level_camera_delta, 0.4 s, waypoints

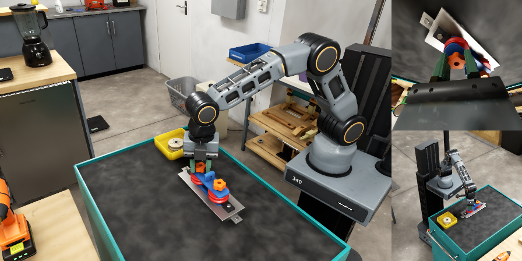R 16 526 637, 0 100 0, 100 0 -7, 32. Base. Camera 598, 0 54 84, 100 0 0

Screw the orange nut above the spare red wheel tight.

R500500500499604500468 B500500500
